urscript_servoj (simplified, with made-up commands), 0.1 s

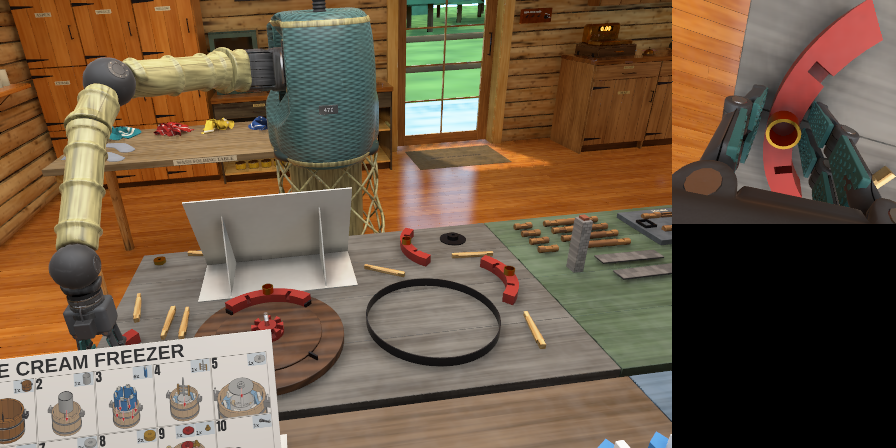R joints 101 40 30 62 -51 -51 1, 867 -553 26, 0 0 -100, -2 100 0, 44. Torso joints 746. Base. Camera 1705 -115 696, -90 7 -43, 10 99 -5
servoj([1.7567, 0.7023, 0.5306, 1.0823, -0.8835, -0.8892, 0.0259])
rq_move(155)
set_torso([0.746])
set_base([0.000, 0.000, 0.0000])

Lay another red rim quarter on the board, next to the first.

servoj([1.7569, 0.7022, 0.5299, 1.0806, -0.8809, -0.8902, 0.0319])
rq_move(201)
set_base([0.000, 0.000, -0.0001])
